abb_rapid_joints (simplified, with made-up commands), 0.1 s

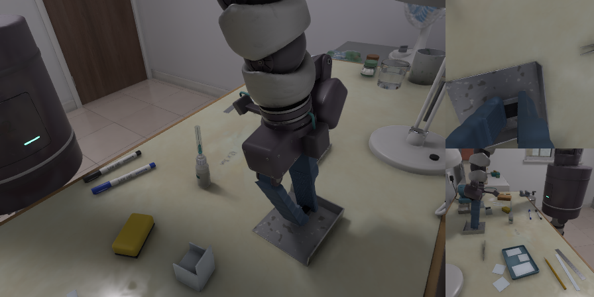R joints -35 22 15 18 -2 9 11, 634 243 776, 16 20 -97, 6 98 21, 18. Torso joints 227. Camera 743 -84 1127, -53 62 -58, 78 62 -5
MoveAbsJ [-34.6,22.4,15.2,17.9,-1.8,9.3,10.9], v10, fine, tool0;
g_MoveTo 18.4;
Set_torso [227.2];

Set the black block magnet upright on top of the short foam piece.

MoveAbsJ [-34.8,22.4,15.4,17.8,-1.5,9.4,9.4], v10, fine, tool0;
g_MoveTo 14.9;
